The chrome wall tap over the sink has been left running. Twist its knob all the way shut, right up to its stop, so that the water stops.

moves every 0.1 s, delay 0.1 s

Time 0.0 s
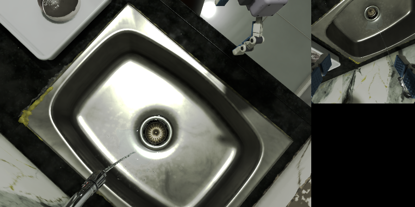C582 R538671314465591479525487404106

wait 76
R497500497498503499500
R494501493496506497496
R490501486492511495500
R485501480488517494492
R481502475485522492500
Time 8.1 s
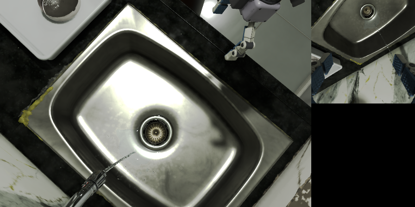C582 R534672308467591474508475403097

R478503472482525490496
R476502470481526489500
R475502469480527489495
R475502468480528489500
R475502468480528490496
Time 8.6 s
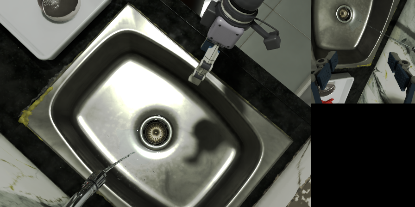C582 R520673290468585458451447431086

R475502468480528490500
R475502468480527489495
R475502469480527489500
R474502469480528489496
R475502468480528489500
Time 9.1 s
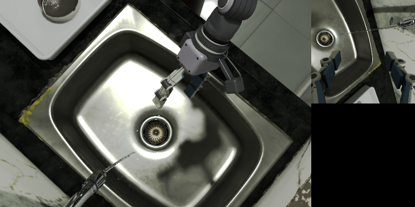C582 R507674274460575448420444481075

R475502469480528489495
R475502469480528489500
R475502469480528489500
R475502469481527489500
R476502471481526489500
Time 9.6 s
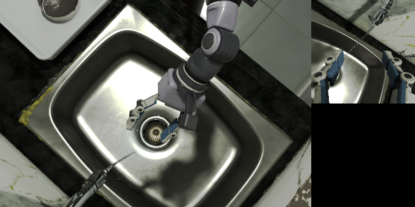C582 R492675256445565448418468547070

R479502475483523491500
R483502479486519493500
R488501485490514495500
R492501491494509496500
R496500496497504498500
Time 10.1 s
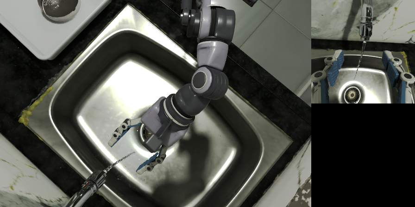C582 R485676247438562452432488572070

hold
hold
hold
hold
hold
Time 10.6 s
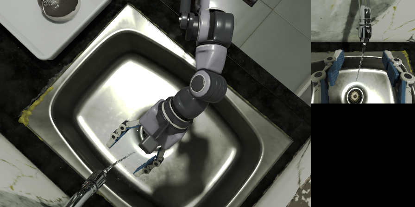C582 R485676247438562452432489573070

hold
hold
hold
hold
hold
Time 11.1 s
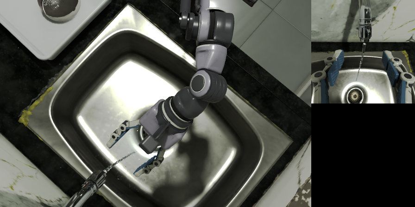C582 R485676247438562452432489573070

hold
hold
hold
hold
hold
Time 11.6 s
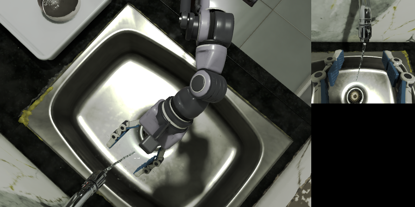C582 R485676247438562452432489573070

hold
hold
hold
hold
hold
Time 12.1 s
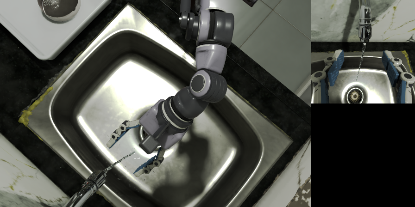C582 R485676247438562452432489573070

hold
hold
hold
hold
hold
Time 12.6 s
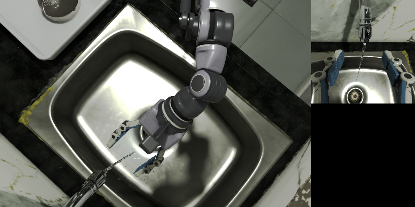C582 R485676247438562452432489573070

hold
hold
hold
hold
hold
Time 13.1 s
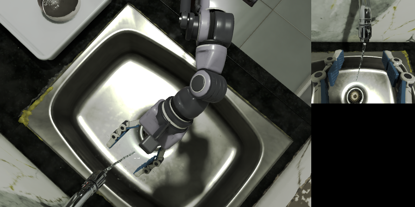C582 R485676247438562452432489573070

hold
hold
hold
hold
hold
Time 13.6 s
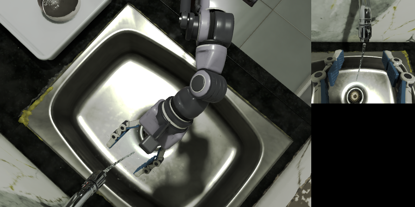C582 R485676247438562452432489573070

hold
hold
R495503496497500503497
R489505492495499506500
R483508488493499509496
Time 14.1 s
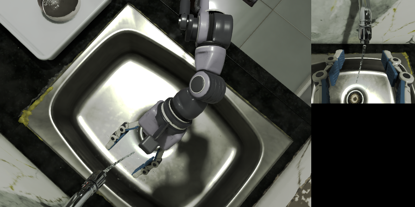C582 R482678245435555448432488573064

R479511484492499509493
R477512482493499508500
R477512482496499505497
R479512484498500503500
R483511486
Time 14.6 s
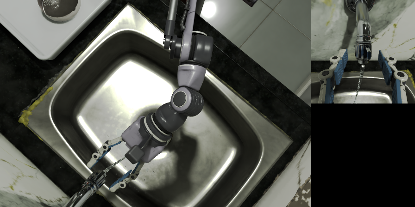C582 R471683236430543443433488573057

R488508490
R492505494
R496502497
hold
hold
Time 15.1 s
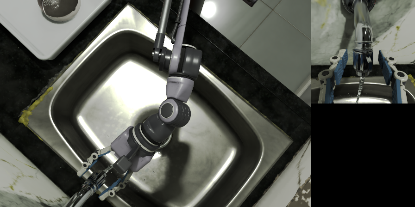C582 R467686233430543443433488573057

R501500500500500500460
R501500500500500500460
R500500500500500500460
R500500500500499500468
hold
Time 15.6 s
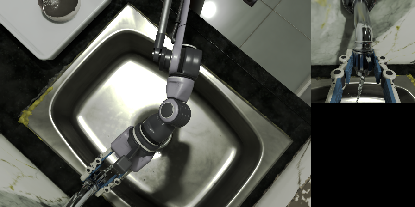C582 R467686233430543443433488573031

R500500500500500500500
hold
hold
hold
hold
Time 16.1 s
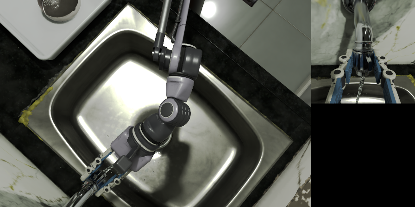C582 R467686233430543443433488573031

hold
R500500500499497498500
R500500500497495496500
R500501500495491494500
R500501500494488492500
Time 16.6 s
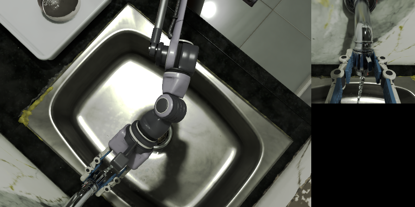C582 R467686233437544436427494568031

R500501500493487491500
R500501500493486491500
R500501500493487491500
R500501500493488492500
R500501500493488492500
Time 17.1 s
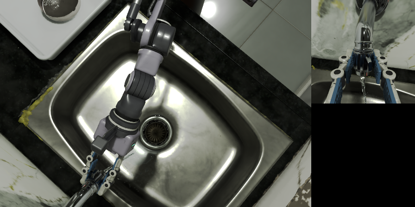C582 R467686233463543418413516548031

R500502500493488492500
R500502500494488492500
R500502500494488491500
R500503500494488491500
R500503500494487491500
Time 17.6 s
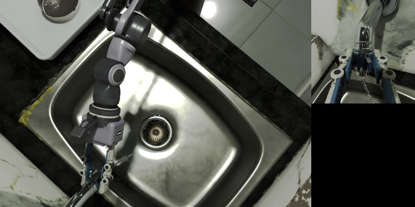C582 R467685233492533406409536521032

R500503500494486490500
R500503500494486490500
R500503500494486491500
R501503499494486491500
R501503499494486491500
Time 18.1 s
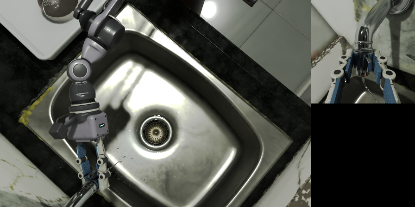C582 R467685233518520404414551495032

R501503499494486491500
R501503499494488492500
R502503499495490493500
R502503500497492495500
R502503500498493496500
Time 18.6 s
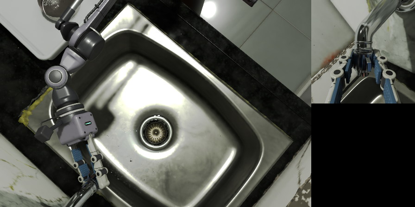C582 R467685233538506408425560473032

hold
R501503500500497499500
hold
hold
hold
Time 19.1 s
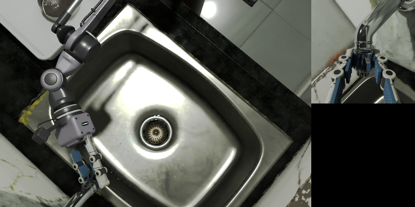C582 R467685233540504408426561471032

hold
hold
hold
hold
hold
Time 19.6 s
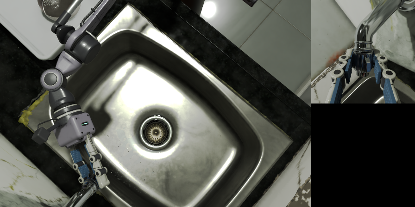C582 R467685233540504408426561471032

hold
hold
hold
hold
hold
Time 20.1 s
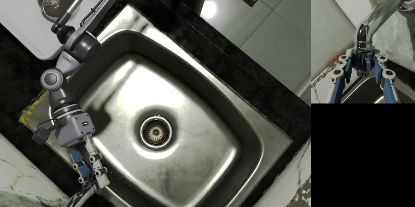C582 R467685233540504408426561471032

hold
hold
hold
hold
hold
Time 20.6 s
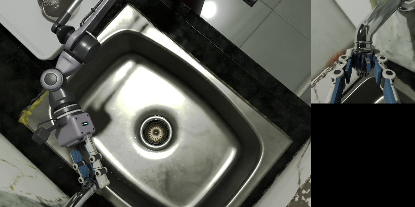C582 R467685233540504408426561471032

hold
hold
hold
hold
hold
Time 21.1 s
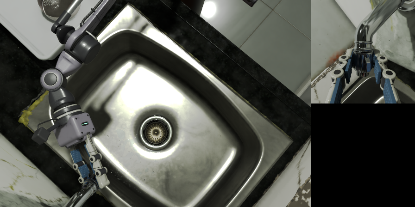C582 R467685233540504408426561471032

R500500500500500500500
hold
hold
hold
R500500500500500500533
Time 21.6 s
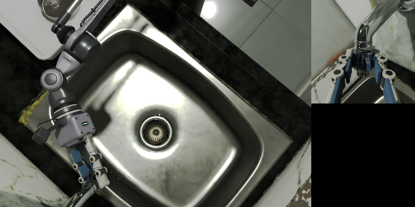C582 R467685233540504408426561471032

hold
hold
hold
R500501503500499500500
R498501509
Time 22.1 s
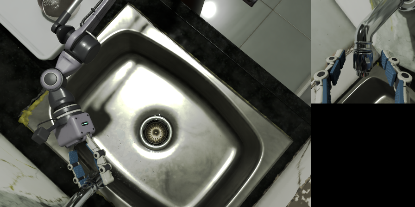C582 R467685234540504409427561470065

R495499517500499500505
R494495525
R493492532501500500505
R495488535
R497486534
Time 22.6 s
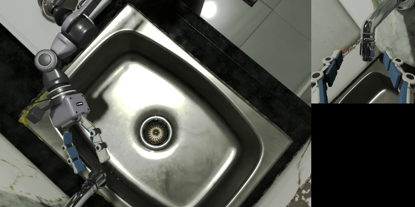C582 R464682248541505409427561470073

R499486530
R500489523
R501494511
hold
hold
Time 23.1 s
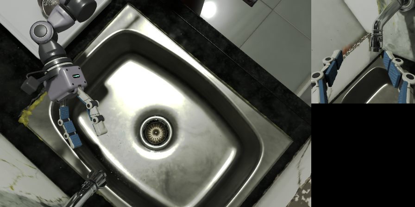C582 R464677257541505409427561470073

R500500500
hold
hold
hold
hold
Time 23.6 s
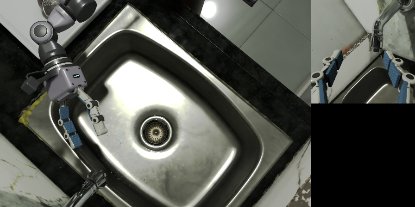C582 R464677257541505409427561470073

hold
hold
hold
hold
hold
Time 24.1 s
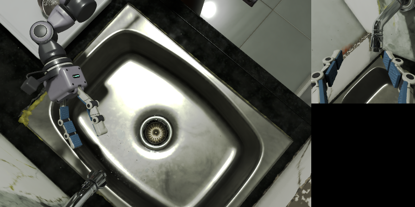C582 R464677257541505409427561470073

hold
hold
hold
hold
hold
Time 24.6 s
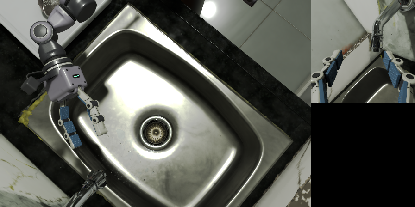C582 R464677257541505409427561470073

hold
hold
hold
hold
hold
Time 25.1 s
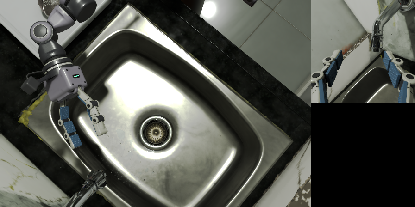C582 R464677257541505409427561470073

hold
hold
hold
hold
hold
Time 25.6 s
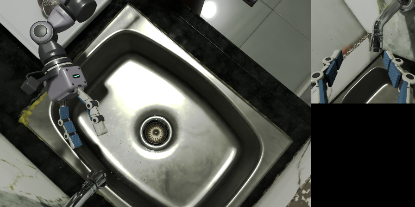C582 R464677257541505409427561470073

hold
hold
hold
hold
hold
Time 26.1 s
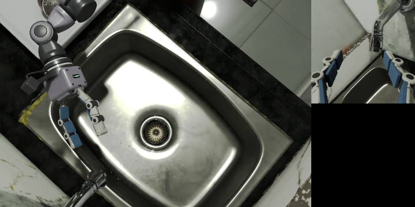C582 R464677257541505409427561470073

hold
hold
hold
hold
hold
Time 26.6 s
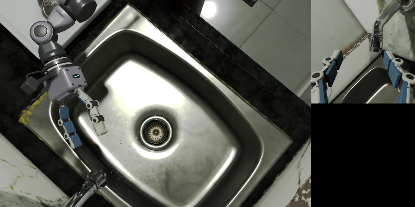C582 R464677257541505409427561470073

done
